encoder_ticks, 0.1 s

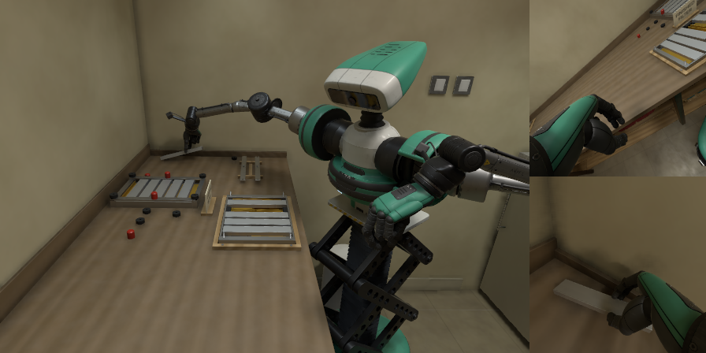R joints -38 108 8 40 92 -59 92, 348 -864 60, 17 -10 -98, -49 -87 0, 28, tips 16 26 124, 23 66 125, 7 72 126, -10 42 57, -22 41 52. L joints 96 115 -60 140 113 -69 0, 328 310 194, -1 0 -100, -88 48 1, 16, tips 15 -31 125, 23 -61 126, 7 -62 126, -10 -40 66, -21 -39 59. Torso joints 213. Base. Camera 847 685 573, -48 -79 -38, -86 51 3
1619,3276,2140,2504,3092,1375,3093,28,16,26,124,23,66,125,7,72,126,-10,42,57,-22,41,52,3139,3358,1368,3639,3330,1257,2046,16,15,-31,125,23,-61,126,7,-62,126,-10,-40,66,-21,-39,59,213,0,0,2048

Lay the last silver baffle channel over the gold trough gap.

1879,3203,2057,2618,2919,1332,3089,13,15,37,121,23,64,125,6,63,123,-10,42,57,-21,41,52,3140,3359,1370,3639,3332,1256,2046,16,15,-31,125,23,-61,126,7,-62,126,-10,-40,66,-21,-39,58,212,0,0,2048
